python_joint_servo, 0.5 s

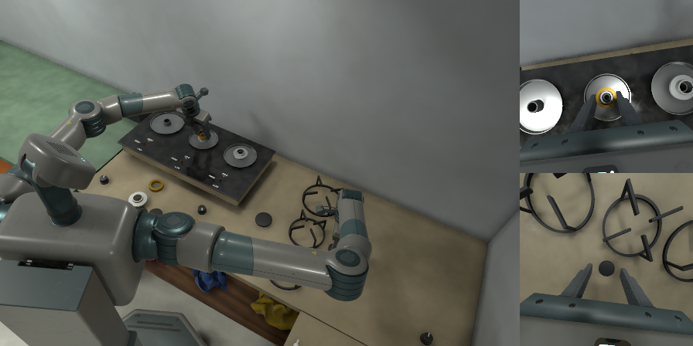R joints 73 104 -92 99 -89 71 94, 316 -731 901, 0 0 -100, 98 -18 0, 66. L joints 91 -9 -96 53 -97 72 -141, 750 -182 989, 28 -13 -95, -42 -91 0, 47. Torso joints 738. Base. Camera -449 -463 2116, 66 2 -75, 7 -100 4
right.servo_j([1.276, 1.817, -1.614, 1.721, -1.549, 1.233, 1.646])
right.gripper.move(0.066)
left.servo_j([1.589, -0.165, -1.667, 0.923, -1.699, 1.251, -2.455])
left.gripper.move(0.047)
torso.move(0.738)
base.move(0.000, 0.000, 0.000)

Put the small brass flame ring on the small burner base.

right.servo_j([1.297, 1.807, -1.656, 1.706, -1.554, 1.212, 1.641])
left.servo_j([1.583, -0.164, -1.666, 0.921, -1.697, 1.246, -2.459])
left.gripper.move(0.064)
torso.move(0.739)
